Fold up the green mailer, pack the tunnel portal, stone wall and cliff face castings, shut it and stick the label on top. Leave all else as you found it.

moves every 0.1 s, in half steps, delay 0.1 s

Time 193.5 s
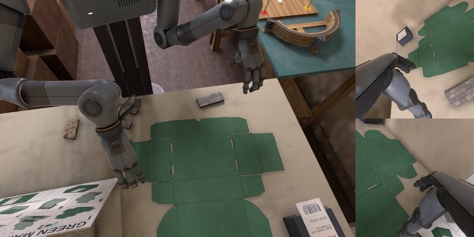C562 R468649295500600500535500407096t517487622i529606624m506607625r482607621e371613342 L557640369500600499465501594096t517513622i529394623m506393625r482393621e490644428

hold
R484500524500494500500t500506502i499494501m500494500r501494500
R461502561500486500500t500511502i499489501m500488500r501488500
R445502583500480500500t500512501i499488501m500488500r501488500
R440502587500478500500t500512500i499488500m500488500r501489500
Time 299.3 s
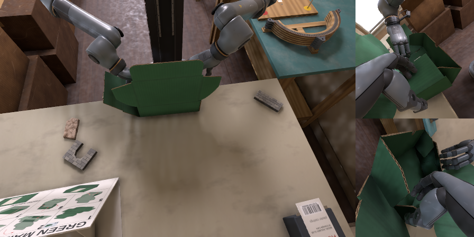C562 R467666364509585448598500517040t517518623i526575624m506575624r485575621e378605444 L520649377504600501599496514065t517493624i528409624m506413625r484413621e585619452

R491460515502502499500 Li500504501
R486440513505508496500
R480442509511516491500 Li500505500
R474456511516522486500
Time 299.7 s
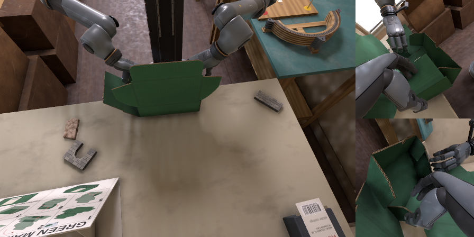C562 R464656367509586450599498513040t517518623i526575624m506575624r485575621e375599447 L520649377503600501599496514065t517493624i527411625m506413625r484413621e585619452

R476472535518524486500 Li500505500
R480486563518524486500
R484494583516524486500
R488496588514520487500 Li500503500
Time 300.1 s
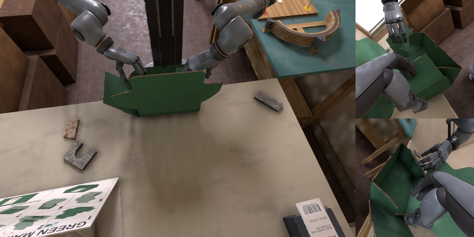C562 R459651378510591460599486494040t517518623i526575624m506575624r485575621e369591455 L520649376504600501599496514063t517493624i527414625m506413625r484413621e585619452

R492498567509512492500
R496500537505506498500
R499500513504504498500
Li500500501
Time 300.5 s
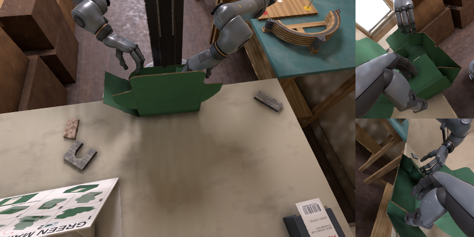C562 R457650390512593465597482483040t517518623i526575624m506575624r485575621e365584467 L520649377504600501599496514062t517493624i527416625m506414624r484413621e585619452

R500502500 Li500499500
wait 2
Li500498500
R500500500
R501498502
Li500498500m500501500
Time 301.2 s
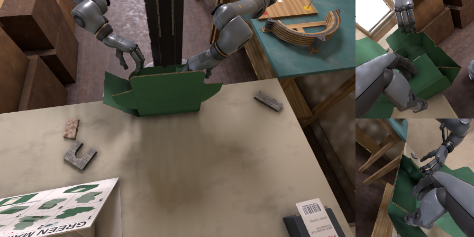C562 R457650390512593465597481483040t517518623i526575624m506575624r485575621e365585467 L520649377504600501599496514062t517493624i527416625m506413624r484413621e585619452

Li500497500
hold
hold
R494522485498494505500 L491504495499502498500i500497500
R489542470495490509500 L481504491499504498500
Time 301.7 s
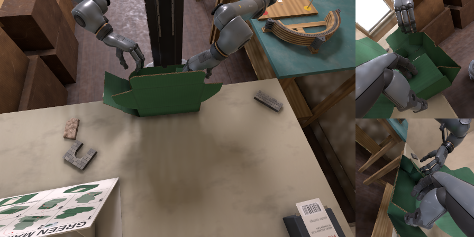C562 R457650391512593465597481483040t517518623i526575624m506575624r485575621e365584467 L520649377504600501599496514062t517493624i527415625m506414624r484413621e585619452

R487544466494490507500 L483504490i500497500
R490536472496492506500
R494520485 Li500497500
R499506498
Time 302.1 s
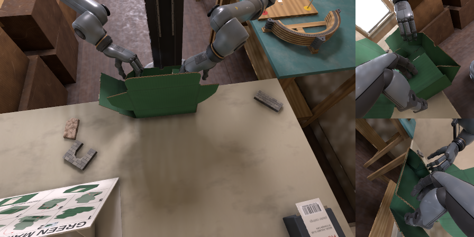C562 R455658384509592463599486491040t517518623i526575624m506575624r485575621e366588461 L517650375504600500599496513062t517493624i527414625m506414624r484413621e583618450

hold
R500500500
Rt500502500i500498500m500497500r500497500
Rt500504500i500496500m500495500r500495500
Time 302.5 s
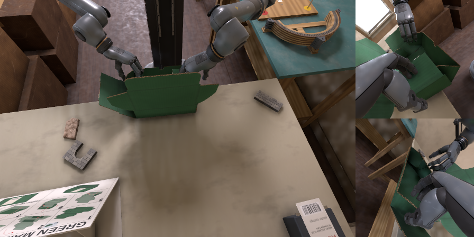C562 R455659384509592462599487491040t517518623i526575624m506575624r485575621e367588461 L517650375504600500599496513063t517493624i527414625m506414624r484413621e583618450

Ri500496500
Rt500504500i500496500m500495500r500495500
Ri500496500m500495500r500495500
Rt499503500i500496500m500495500r500495500
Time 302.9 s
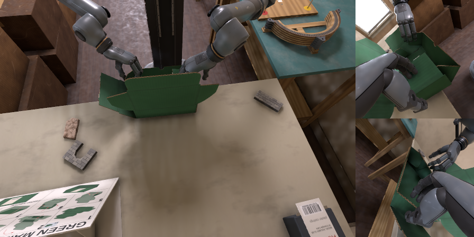C562 R455659384509592463599487491030t517523623i526570624m506569624r485569621e367588461 L517650375504600500599496513063t517493624i527414625m506414624r484413621e583618450

Ri500496500m500495500r500495500
Rt500503500i500496500m500495500r500495500
Rt500503500i500496500m500495500r500495500
Rt500503500i500496500m500495500r500495500
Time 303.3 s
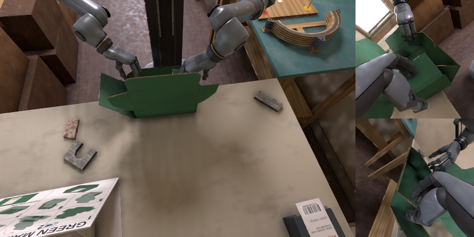C562 R455659384509592463599487491022t517525623i525565624m506562625r486562621e367588461 L517650375504600500599496513063t517493624i527414625m506414624r484413621e583618450

Rt500504500i500496500m500495500r500495500
Ri500496500m500495500r500495500 Li500498501
Rt500504500i500496500m500495500r500495500
Rt500504500i500495500m500495500r500495500
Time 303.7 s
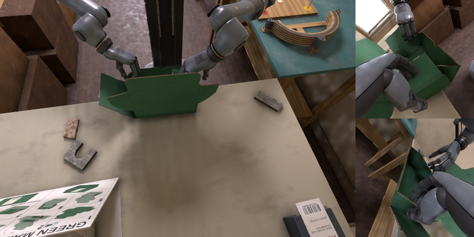C562 R455659384509592463599487491013t517529623i525560625m506556625r487556621e367588461 L517650375504600500599496513063t517493624i527414625m506414624r484413621e583618450

Rt500504500i500495500m500496500r500496500 Li500498500
Rt500504500i500495500
Rt500504500i500495500
Rt500505500 Li500498499
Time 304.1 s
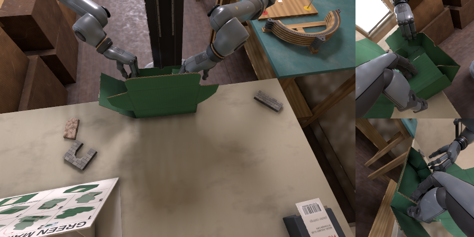C562 R455659384509592463599487491003t517533623i524554625m506552625r487552621e367588461 L517650375504600500599496513062t517493624i527414625m506414624r484413621e583618450

Rt501503499i500498499m500498499r500496500
Rt501510497i500495497m500496498
Rt502516494i499492496m500494497
Rt502518493i499492496r500497498 Li500499500
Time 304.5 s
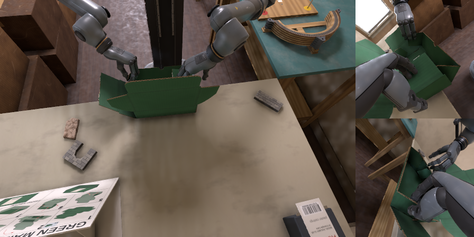C562 R455659384509592463599487491000t517535623i524551624m506551624r487549621e367588461 L517650375504600500599496513063t517493624i527413624m506414624r484413621e583618450

Rt502518493m500494497r500496498
Ri499492497
Rr500497499
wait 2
Li500500501
R501500497501498502500
R505502487510492509500
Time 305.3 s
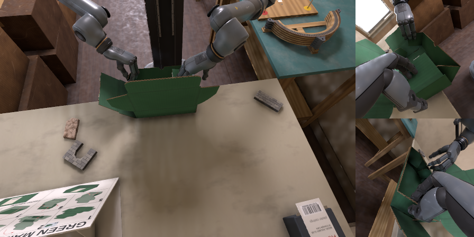C562 R455659384509592463599487492000t517536623i524550624m506550624r487549621e367588461 L517650375504600500599496513063t517493624i527414625m506414624r484413621e583618450

R508504474519486514500
R511506469523482514500 Li500499499
R513508470527480512500 L502504499
R511512471529482511500
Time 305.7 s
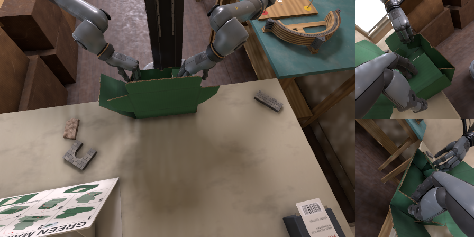C562 R457660380504597477600497502000t517536623i524550624m506550624r487549621e370590451 L517650375504600500599496513063t517493624i527414625m506414624r484413621e583618450

R509516470530484509500
R506516473526492504500t502517494r500496498
R503514481519498503500
R500510491509500500500
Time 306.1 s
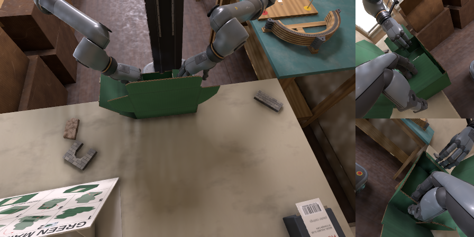C562 R459663375500600498599500512000t517536623i524550624m506550624r487549621e378597437 L517650375504600500599496513062t517493624i527414624m506414624r484413621e583618450

hold
hold
R499504498 L496522491500500500500t500499499i500504500m500503500r500503500
L491542480499500503500t500497499i499506500m500505500r500505500
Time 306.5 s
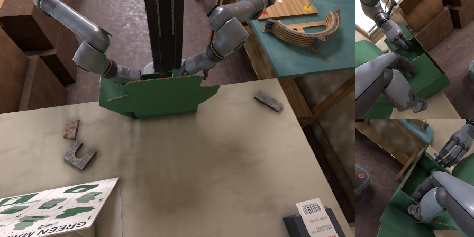C562 R459663374500600501599500512000t516536623i524550624m506550624r487549621e380599435 L517651375504600500599496513061t517493624i527414624m506415624r484414621e583619450

L489556474500500504500t500496500m500505500
L489560474500500504500t500495500i499505500m500504500r500505500
L492554477t500495500i500505500m500504501r500505500
L495542485501500502500t500496500i500505500m500499501r500505500
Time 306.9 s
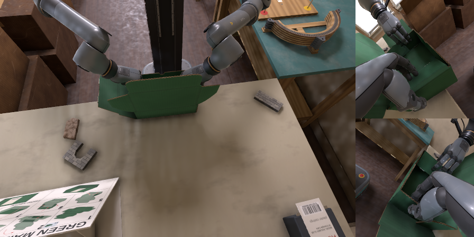C562 R459663374500600501599500512000t517536623i524550624m506550624r487549621e380599435 L514661370501600500599499512051t517488623i526421624m506420624r484419621e579620449

L499526492t500496500i500499500r500505500
L504516498t500496500r500505500
L506512499t500496500r500505500
L507512501500498500500t500496500r500500499
